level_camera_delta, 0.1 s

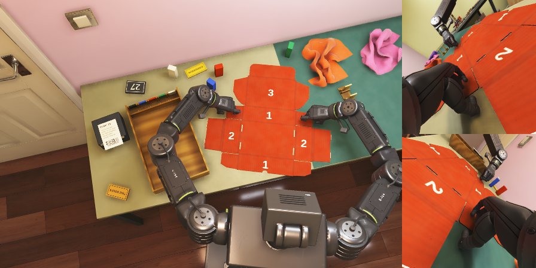R 394 1448 520, -13 99 2, -98 -14 16, 22, tips 13 15 90, 13 64 91, 5 37 62, -8 34 56, -18 33 50. L 54 1448 562, 14 99 -1, -99 14 9, 23, tips 13 -15 90, 13 -64 91, 5 -37 62, -8 -34 55, -18 -33 50. Base. Camera 1448, -4 95 31, 100 5 0

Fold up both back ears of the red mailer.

R493500501500500500501t500500501i500500500m500500500r500500500l500500500 L505501501500501500500t500500500i500500500m500500500r500500500l500500500 B500500500
